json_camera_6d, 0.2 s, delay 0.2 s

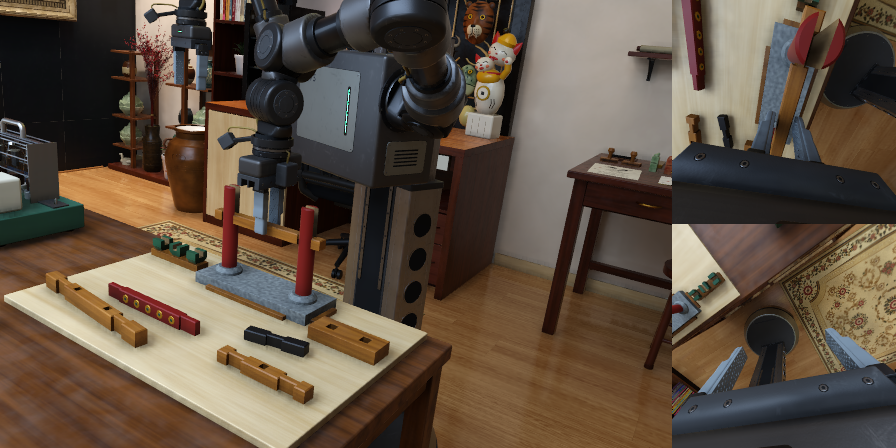R -330 -321 1308, -9 95 29, -60 -29 75, 110. L -117 1 992, -9 95 30, 56 -20 81, 25. Camera 1209, 9 -95 -30
{"right": {"position": [-0.330, -0.321, 1.308], "rotation": [-0.794, 0.105, -0.599, -0.601, -0.287, 0.746], "gripper": 0.110}, "left": {"position": [-0.117, 0.001, 0.992], "rotation": [-0.827, -0.237, 0.510, 0.555, -0.203, 0.806], "gripper": 0.025}}

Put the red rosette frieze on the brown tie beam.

{"right": {"position": [-0.330, -0.321, 1.308], "rotation": [-0.794, 0.105, -0.599, -0.601, -0.287, 0.746], "gripper": 0.110}, "left": {"position": [-0.116, -0.005, 0.990], "rotation": [-0.827, -0.234, 0.510, 0.555, -0.204, 0.806], "gripper": 0.032}}
